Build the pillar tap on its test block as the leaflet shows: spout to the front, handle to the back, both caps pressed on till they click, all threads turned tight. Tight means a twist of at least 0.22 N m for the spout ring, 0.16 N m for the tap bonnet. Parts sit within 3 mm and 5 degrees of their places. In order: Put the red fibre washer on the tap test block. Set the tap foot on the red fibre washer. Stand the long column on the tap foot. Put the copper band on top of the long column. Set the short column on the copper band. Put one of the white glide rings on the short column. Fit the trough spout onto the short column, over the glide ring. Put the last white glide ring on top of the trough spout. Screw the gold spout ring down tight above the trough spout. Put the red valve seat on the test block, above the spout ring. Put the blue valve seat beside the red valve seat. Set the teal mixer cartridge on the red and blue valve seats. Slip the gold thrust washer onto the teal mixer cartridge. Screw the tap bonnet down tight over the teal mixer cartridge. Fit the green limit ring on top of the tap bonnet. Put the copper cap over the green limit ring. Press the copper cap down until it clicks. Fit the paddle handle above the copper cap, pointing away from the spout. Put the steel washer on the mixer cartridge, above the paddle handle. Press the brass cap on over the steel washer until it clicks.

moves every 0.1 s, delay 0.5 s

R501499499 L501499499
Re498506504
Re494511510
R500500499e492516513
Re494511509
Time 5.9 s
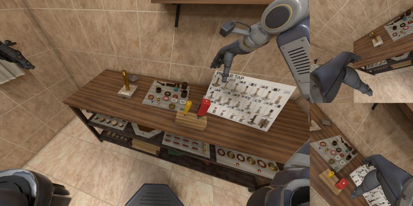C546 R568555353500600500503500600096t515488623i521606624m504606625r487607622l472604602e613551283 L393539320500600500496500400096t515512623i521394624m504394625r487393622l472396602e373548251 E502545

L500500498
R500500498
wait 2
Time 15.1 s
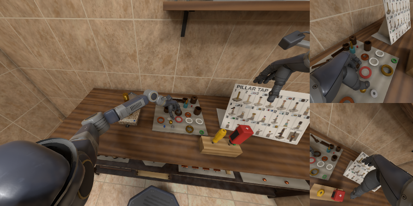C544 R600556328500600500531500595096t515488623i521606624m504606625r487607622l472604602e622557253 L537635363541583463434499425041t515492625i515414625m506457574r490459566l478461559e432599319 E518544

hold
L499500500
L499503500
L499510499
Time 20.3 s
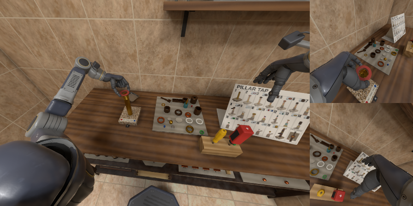C544 R600556328500600500531500595096t515488623i521606624m504606625r487607622l472604602e622557253 L454595375543582462434500425034t515489624i515424626m506455563r490457556l478458551e399583305 E518544

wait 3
L502502499
L503505500
L502507500
L501509499
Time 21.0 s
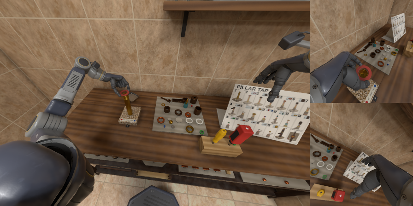C544 R600556328500600500531500595096t515488623i521606624m504606625r487607622l472604602e622557253 L454595374543582462434500425034t515489624i515424626m506455563r490457556l478458551e399582305 E518544

L501510499
L500511499
L500519499
L500528499e502512495
L500533499e503514495
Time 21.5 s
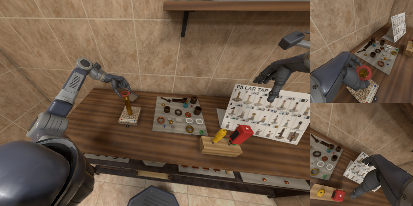C544 R600556328500600500531500595096t515488623i521606624m504606625r487607622l472604602e622557253 L454597375543582462434500425034t515489624i515424626m506455563r490457556l478458551e399584305 E518544

L500534499e505515495
L500535499e506515495
L500535499e506515496
L500535499e506514497
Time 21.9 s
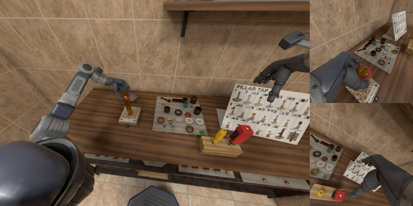C544 R600556328500600500531500595096t515488623i521606624m504606625r487607622l472604602e622557253 L455602375543582462434500425034t515489624i515424626m506455563r490457556l478458551e400587304 E518544

L500534499e507513497
L500532499e508511498
L500530499e508510499
L500523499e506507500
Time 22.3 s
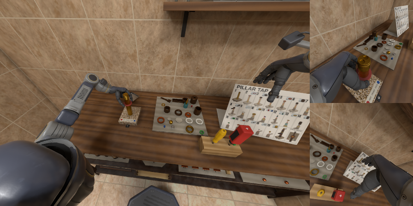C544 R600556328500600500531500595096t515488623i521606624m504606625r487607622l472604602e622557253 L455619375543582462434500425034t515489624i515424626m506455563r490457556l478458551e402594302 E518544

L500515499
L500506499
hold
hold
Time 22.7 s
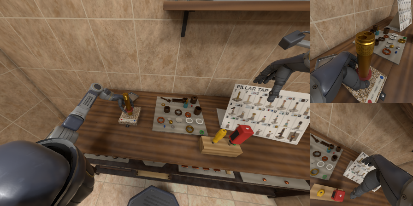C544 R600556328500600500531500595096t515488623i521606624m504606625r487607622l472604602e622557253 L455634375543582462434500425034t515489624i515424626m506455563r490457556l478458551e404600300 E518544

hold
Lt501494500i501506499
L500499499t500499500i500500501
L500498499t500501500i500498500
